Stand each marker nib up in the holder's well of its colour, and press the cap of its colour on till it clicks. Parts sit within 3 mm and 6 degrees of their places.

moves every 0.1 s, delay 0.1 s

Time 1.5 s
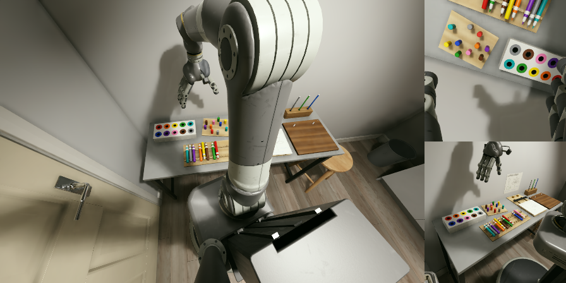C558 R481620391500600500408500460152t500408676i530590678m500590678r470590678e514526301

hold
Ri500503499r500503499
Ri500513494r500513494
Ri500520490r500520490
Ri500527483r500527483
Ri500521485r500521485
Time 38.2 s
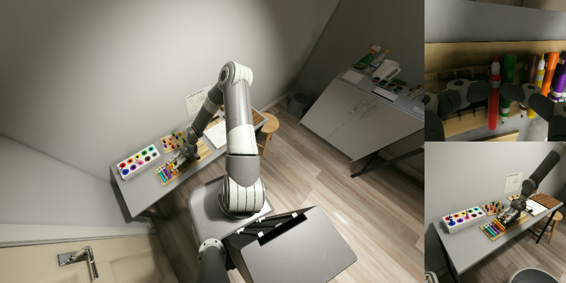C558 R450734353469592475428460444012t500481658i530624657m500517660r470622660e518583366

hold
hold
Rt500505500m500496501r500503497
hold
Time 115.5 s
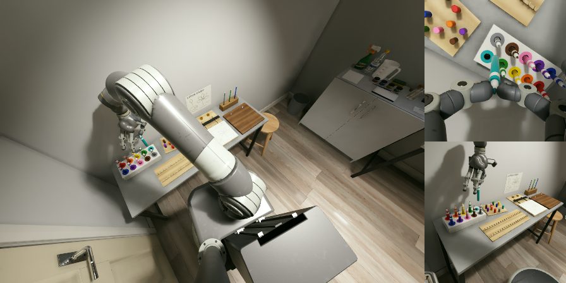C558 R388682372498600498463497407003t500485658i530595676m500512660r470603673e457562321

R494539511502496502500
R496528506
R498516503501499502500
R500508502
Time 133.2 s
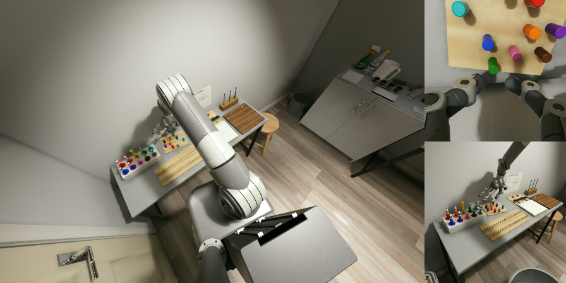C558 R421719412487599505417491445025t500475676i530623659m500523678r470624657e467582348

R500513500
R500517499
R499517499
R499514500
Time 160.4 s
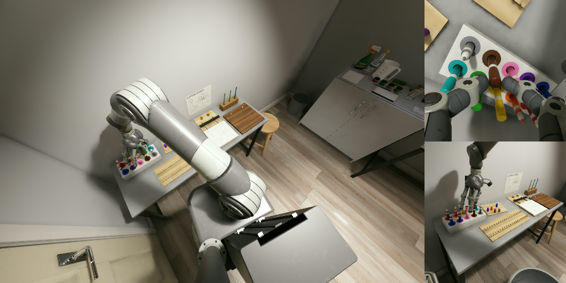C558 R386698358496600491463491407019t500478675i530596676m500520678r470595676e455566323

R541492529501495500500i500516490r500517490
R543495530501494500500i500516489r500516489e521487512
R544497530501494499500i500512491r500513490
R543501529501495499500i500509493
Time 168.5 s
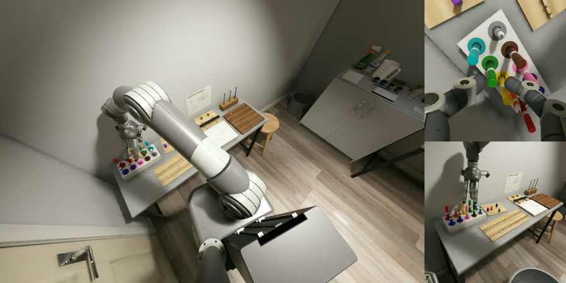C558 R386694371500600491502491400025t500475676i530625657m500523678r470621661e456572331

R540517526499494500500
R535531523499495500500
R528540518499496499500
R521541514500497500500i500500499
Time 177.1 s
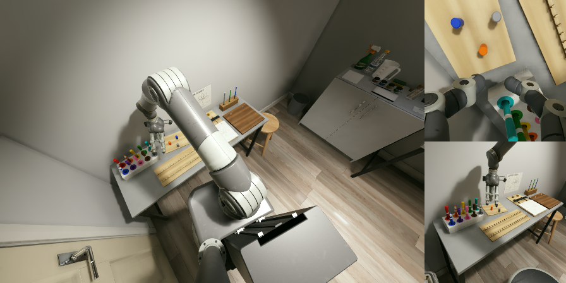C558 R413710389501600494506494400025t500475675i530625657m500523678r470624657e465576343

R507520506
R504511503
R502506502
R501502501
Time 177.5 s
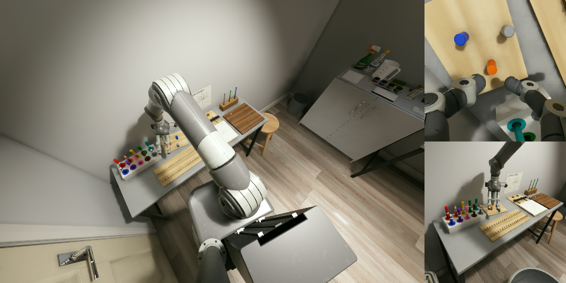C558 R416718392501600494505494400025t500475675i530625657m500523678r470624657e465580345

hold
R500500500
hold
R500501500
R500506500
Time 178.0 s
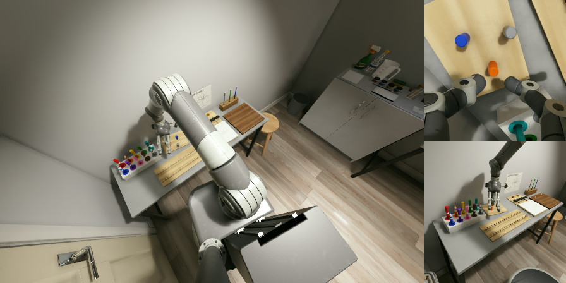C558 R416719392501600495505495400025t500475675i530625657m500523678r470624657e465580345

R500512500
R500516501500500501500
R499516501
R500514500
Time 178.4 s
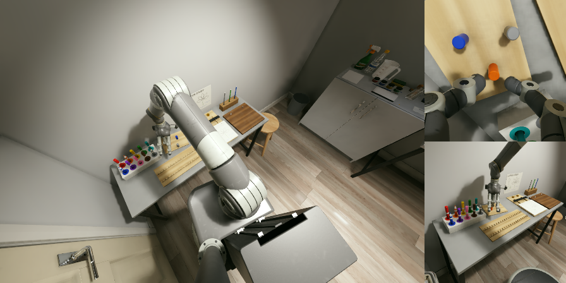C558 R416724392500600495505495400025t500475675i530625657m500523678r470624657e464585347

R500511500t500503500m500497500
R500507500m500496500
Rt500503500m500496500
R500500500t500503500m500496500
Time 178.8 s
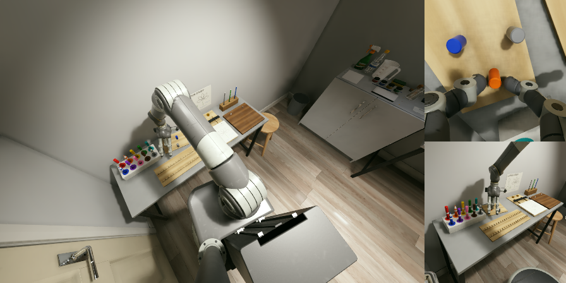C558 R416729392500600495505495400020t500477675i530625657m500520678r470624657e464587348

R500501500t500503501m500496501
R500500500t500503501m500496501
R500497500t500499500m500499499
R501489500t500503498i500498502m500493496r500498502
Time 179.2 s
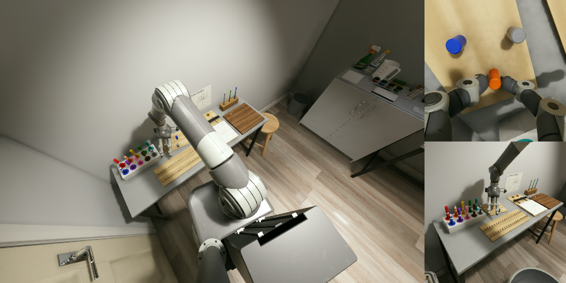C558 R416729392500600495505495400015t500479676i530625657m500517679r470624657e464587348

R500478499t500508497i500494505m500487494r500493506
R495466496t500511496i500492506m500484494r500493506
R488457492i500492506r500492506
R481454488t500511496i500492506r500492506e496473479
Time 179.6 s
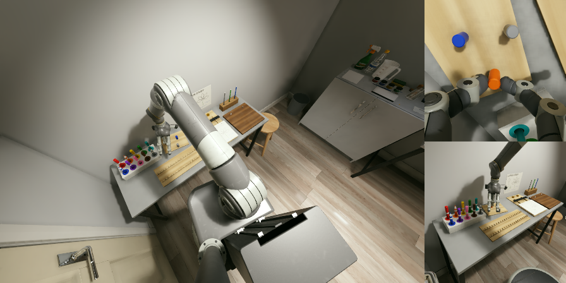C558 R414717391499600495505495400012t500480675i530618663m500515677r470618662e465577344

R476456484500501499500i500492505r500492506
R472459482500502499500i500492505r500492505
R469461481i500492505m500485494r500492505
R466466478499501500500i500492505r500492505
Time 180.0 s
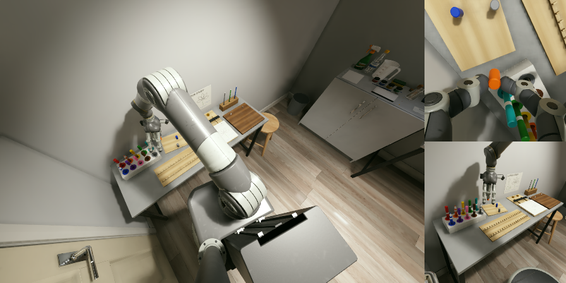C558 R404698384500600495503495400012t500480675i530608669m500515677r470608669e462568334

R463472476499501500500i500492505r500492505
R460483474500502500500i500491504r500493504
R457493472500502500500
R455498471500502500500i500495502
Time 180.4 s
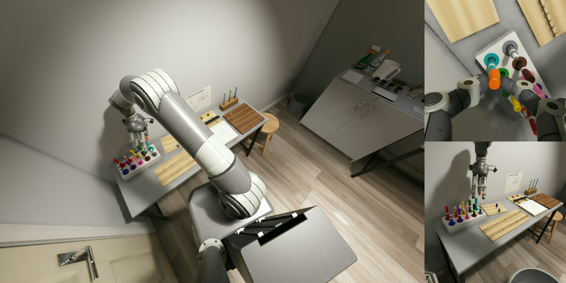C558 R386687373499600495501495400012t500480675i530598675m500515677r470600675e455569327

R455500471
R455500471500501500500
R456502472500502500500
R462509476e478527485
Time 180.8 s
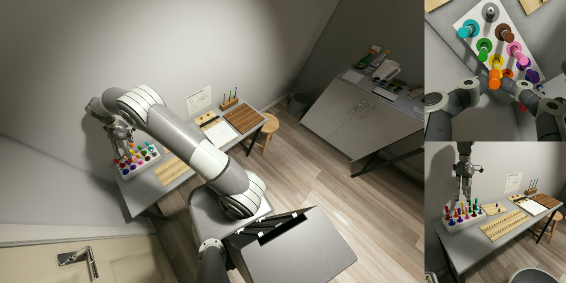C558 R366687360500600495498495400012t500480675i530595676m500515677r470599675e445579321

R471517481500501501500e481527488
R482517489500501501500
R492513495
R498507499
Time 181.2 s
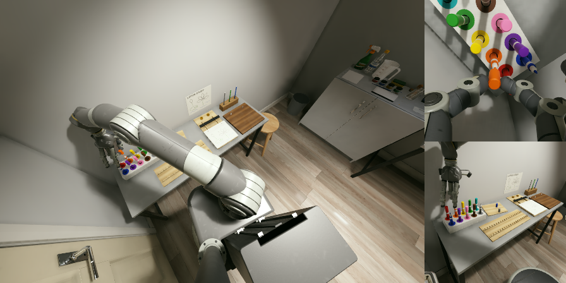C558 R355693353500600495496495400012t500480675i530595676m500515677r470599675e439589317

hold
hold
hold
R501503499502500500500t500516493i500502499m500476489
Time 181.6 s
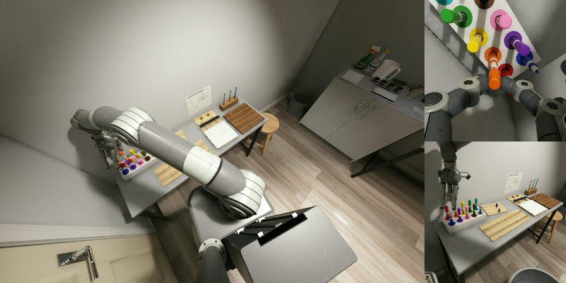C558 R355695353500600495496495400012t500480675i530595676m500515677r470599675e438589317

R502507498505500501500t500521491i500501500m500470485
R501511498t500521490r500499500
R500512499m500469484
R500513501i500499500r500498500
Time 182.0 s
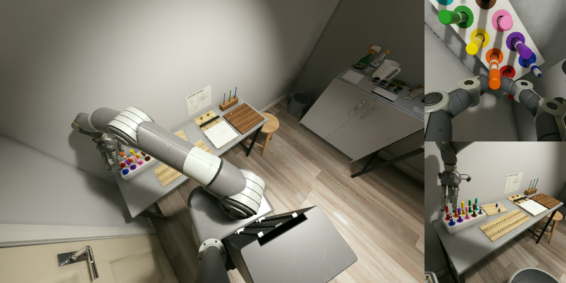C558 R355698352499600499496499400010t500481675i530596676m500515677r470598675e438588316

R500513500r500497501
R500511500
R500509500
R501508500
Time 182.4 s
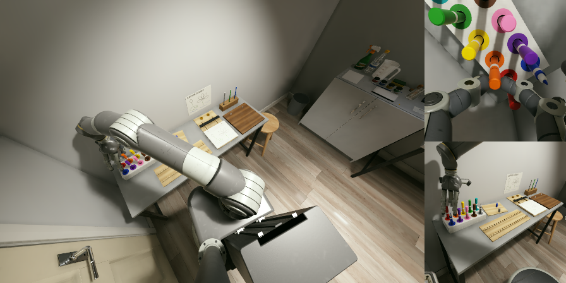C558 R355703352499600499496499400010t500481675i530595676m500515677r470595676e437592316

R501507500
R501506500500500499500
R501506500
hold
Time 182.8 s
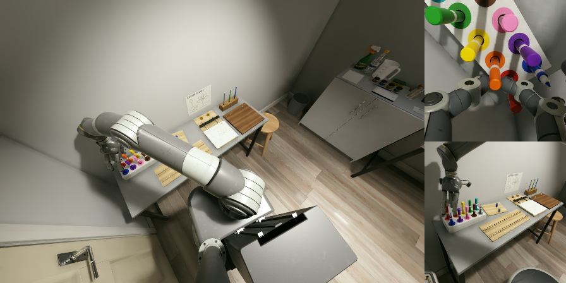C558 R355705352499600499496499400010t500482674i530595676m500515677r470595676e436593317

hold
R501503500t500510496m500483493
R501500500t500501500m500499500
R501498500t500499500m500501500
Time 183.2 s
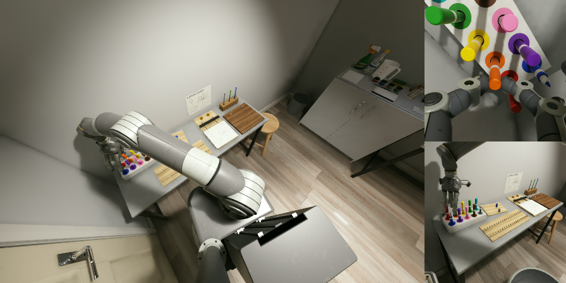C558 R355704352499600499496499400012t500481674i530595676m500516677r470595676e437592316

R501495500t500498500m500502500
R501486500t500497500m500502500
R504478503
R519480513t500498500m500502500
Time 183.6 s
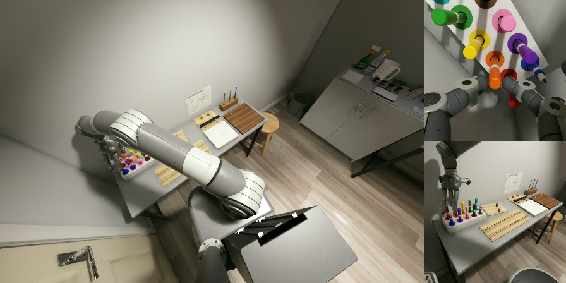C558 R356699353499600499496499400018t500478675i530595676m500519678r470595676e438588316

R534486525i500512494m500504500r500512494
R542492532499500500500t500498501i500517491r500517491
R544495532i500517490r500517490
R544498532499500500500t500498501i500515489r500516489
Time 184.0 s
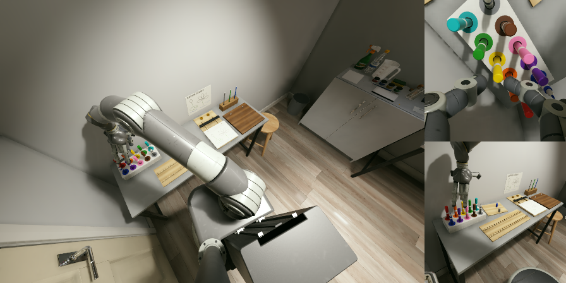C558 R373695365499600499497499400023t500476675i530610668m500522678r470610668e448576323

R545499533499500499500i500513490m500501500r500514490e521485517
R545500533499500499500r500510492e520488516
R544499532499500500500t500499500e522488517
R545500532499500500500i500503498r500503498e522491518
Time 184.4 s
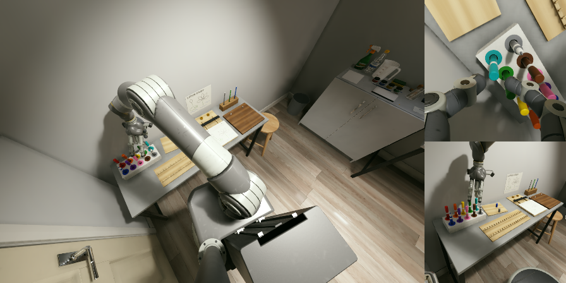C558 R393694379499600498497497400025t500475676i530622659m500523678r470623658e458570331

R545500533
R544503532499500499500i500501499
R542506531
R539519529499501499500r500501499
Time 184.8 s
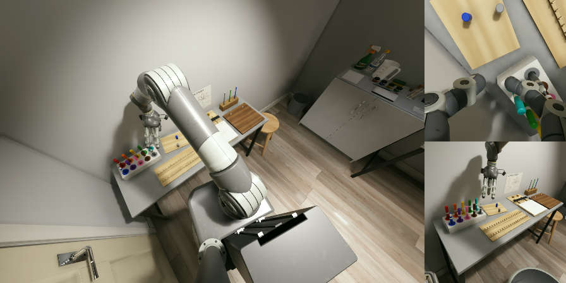C558 R412696393499600496497496400025t500475676i530624657m500523678r470623658e468568339

R534531525499501500500
R527539521499500500500
R522540516r500502498
R516532511
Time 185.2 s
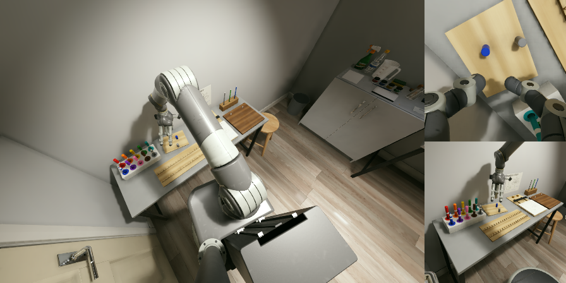C558 R425712403500600494496494400025t500475676i530624657m500523678r470623659e472577349

R510522507
R505512504e498508503
R502507501e497504500
Re498501500
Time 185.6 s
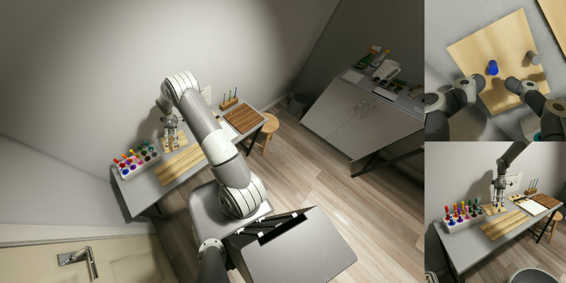C558 R428718405500600494497494400025t500475676i530624657m500523678r470623659e472582351

R501500500
hold
hold
R500507500
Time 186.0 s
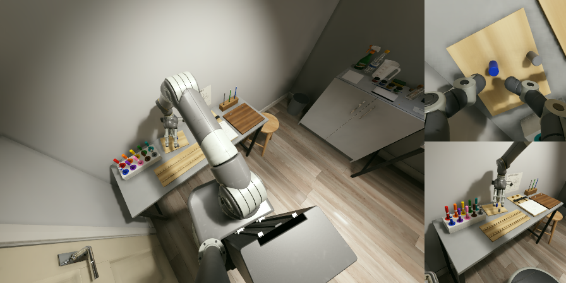C558 R428719405500600495496495400025t500475676i530624657m500523678r470623659e472582351

R501513500
R501517500
R500517501
R500514500
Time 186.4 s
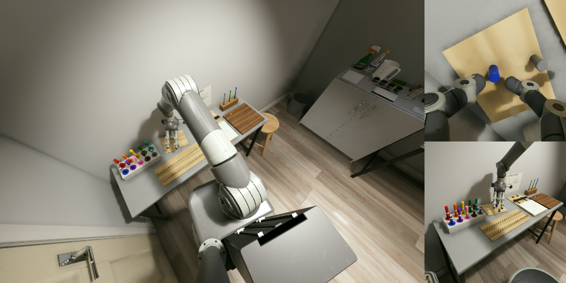C558 R428725405500600495496495400025t500475676i530624657m500523678r470623659e471587353

R500511500t500504500m500496500r500502498
R500506500t500505500
Rt500505500m500496500
R500501500t500505500m500495500
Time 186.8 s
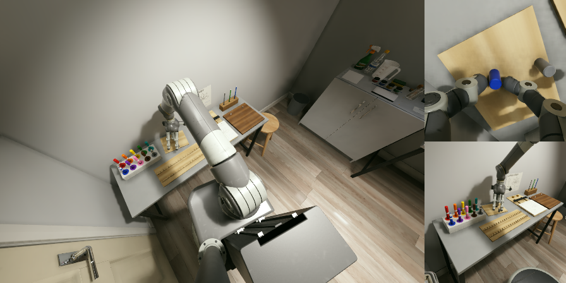C558 R428729405500600495496495400018t500479676i530624657m500520678r470622660e471589354

Rt500505500
Rt500501500m500499500
R500498500t500504498i500498502m500493497r500501499
R500490500t500508496i500494505m500486494r500498502
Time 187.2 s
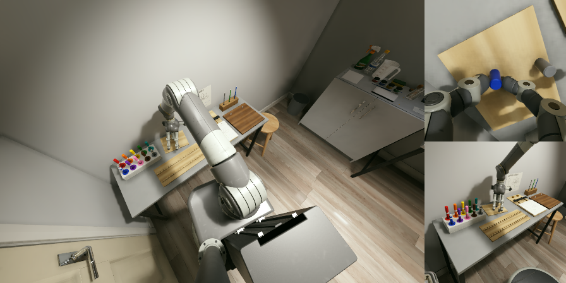C558 R428728405500600495496495400015t500480676i530624657m500518678r470622660e471589354

R499479499t500511496i500493506m500483493r500494505
R494467493t500510496i500492506r500492506
R487460487t500510496i500492506r500491506
R480460480i500492506m500484494r500493505e493472479
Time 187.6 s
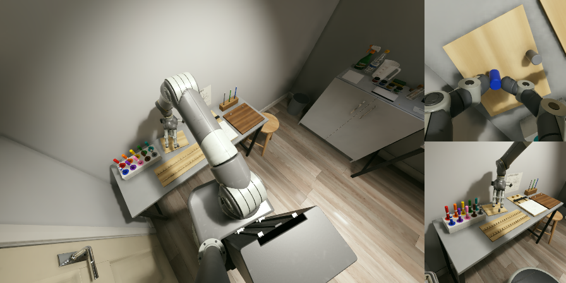C558 R425715402499600495496495400012t500481675i530615664m500517677r470613667e471579350

R474463474i500492505r500492505e489475476
R470467471i500492505r500492505
R470470470i500492505
R468473469i500492505r500495503
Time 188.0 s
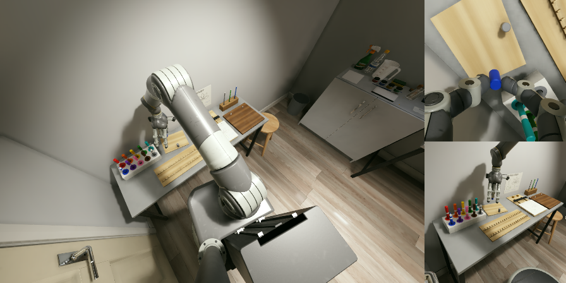C558 R413700390499600495496495400012t500481675i530605671m500517677r470604672e467568339

R467477467i500492504r500496502
R465481466i500493503
R464486465
R463492464i500497502r500497501e481501479
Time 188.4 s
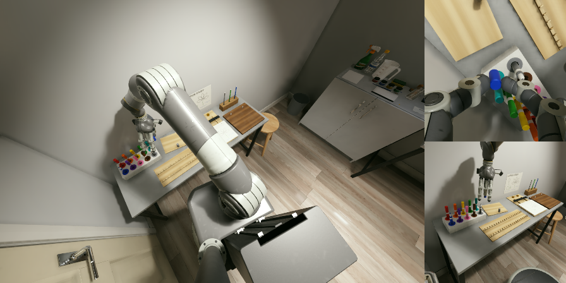C558 R397691375500600495496495400012t500481675i530597675m500517677r470600674e461564330

R462498463
R463500463r500497501
R463500464r500497501
R463500463
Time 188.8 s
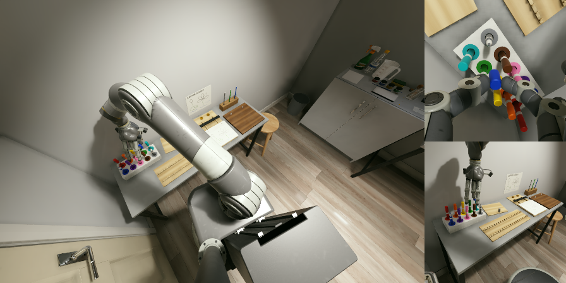C558 R381691359500600495496495400012t500481675i530595677m500517677r470596676e453567322

R463500463
R462500463
R463501463
R466503466
